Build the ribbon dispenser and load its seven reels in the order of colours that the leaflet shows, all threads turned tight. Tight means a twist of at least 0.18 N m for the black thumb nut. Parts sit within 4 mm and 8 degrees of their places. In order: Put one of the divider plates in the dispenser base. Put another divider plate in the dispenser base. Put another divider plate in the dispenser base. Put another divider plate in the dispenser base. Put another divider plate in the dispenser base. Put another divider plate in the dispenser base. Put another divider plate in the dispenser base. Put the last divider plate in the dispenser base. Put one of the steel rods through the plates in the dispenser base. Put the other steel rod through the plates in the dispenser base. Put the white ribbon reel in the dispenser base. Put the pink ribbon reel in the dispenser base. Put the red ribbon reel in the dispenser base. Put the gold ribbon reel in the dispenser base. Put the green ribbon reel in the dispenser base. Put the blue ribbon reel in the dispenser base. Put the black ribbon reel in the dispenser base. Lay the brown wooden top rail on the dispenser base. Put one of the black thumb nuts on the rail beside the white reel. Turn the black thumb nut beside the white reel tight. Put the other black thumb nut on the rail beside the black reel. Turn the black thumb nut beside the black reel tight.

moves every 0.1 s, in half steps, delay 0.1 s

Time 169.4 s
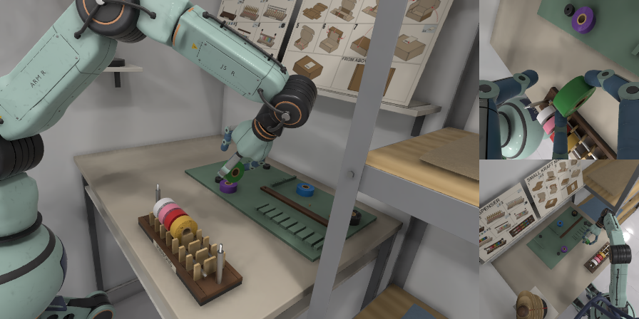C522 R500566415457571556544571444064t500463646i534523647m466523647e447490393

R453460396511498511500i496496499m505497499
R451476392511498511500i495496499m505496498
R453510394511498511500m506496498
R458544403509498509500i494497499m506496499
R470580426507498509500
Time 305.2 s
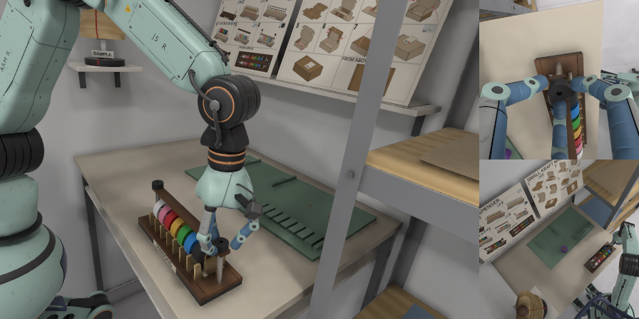C522 R500583358500600500400500500033t500475646i519514646m480513646e429477388

R500500500500494500500
R500498500500452500500i501500500
R500498500500408500500
R500498500500390500500
R500498500500384500500
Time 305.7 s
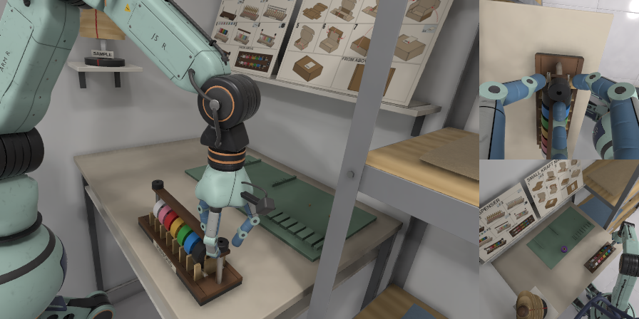C522 R500583358500600500406500466038t500473646i523514646m477514646e429477388

R500498500500382500500
R500500500498382500500
R500500500498384500500
R500500500500384500500
R500500500500382500500
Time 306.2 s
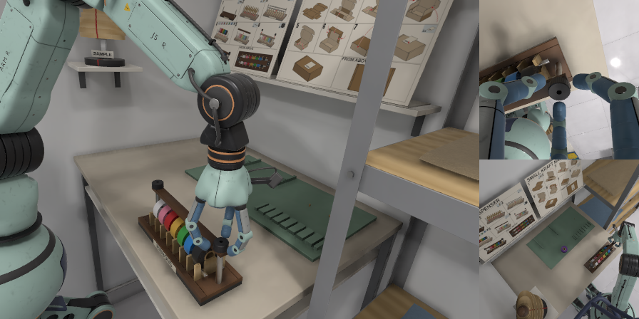C522 R500582358500600499486499401038t500473646i523514646m477514646e429477388

R500500500500384500500
R500500500498384500500
R500500498498384502500t500504500i497498500m504498500
R500502500498382502500
R500502500500384500500i497498500m504498500
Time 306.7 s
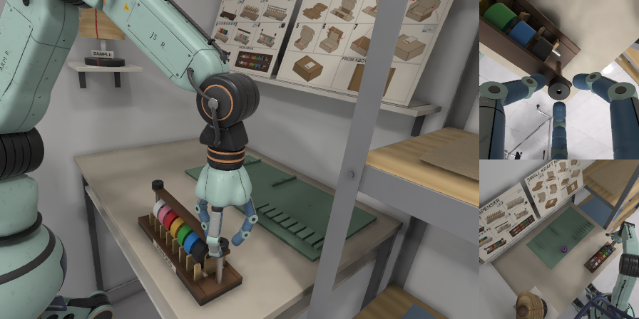C522 R500582358500600500582499442037t500474646i523514646m477514646e429477388

R500502500500386500500t500504500i497498500m504497500
R500500498500400500500i497498500
R500500500500474500500t500499500i499500500m501499500
R500500500500554500500t500506498i491494496m509495496
R500500500500592500500t500515494i481489490m519489490
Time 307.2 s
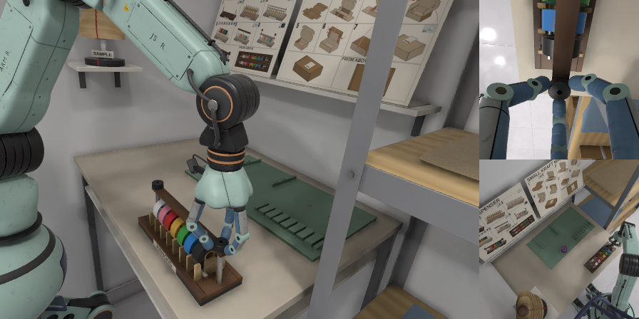C522 R500583358501600500598499519027t500479646i519511646m482510646e429477388

R500500500500602500500t500521490i475486484m525485484
R500500500502602500500t500518491i476489486m522485485
R500500502502596500500t500515492i477494488m516484488
R500498502500558500500t500513494i477499491m510482491
R500498500500522500500t500512495i479503492m507479492
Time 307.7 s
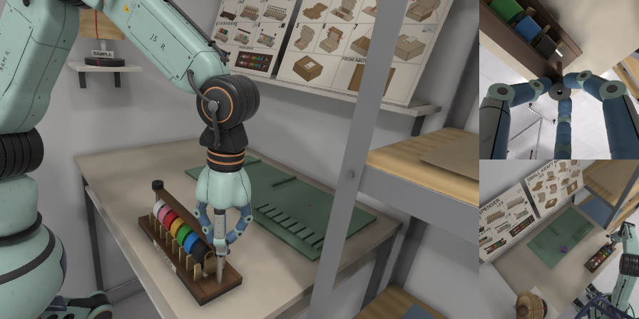C522 R499583358500600500577500436021t500482645i519502644m490516645e429477388

Rt500510495i481506493m505477492
Rt500510496i482508494m503477493
R500498500500508500500t500511495i480508494m504476492
R498498498500550500500t500514493i477506491m509473488
R498500498500586500500i477505490m510472487
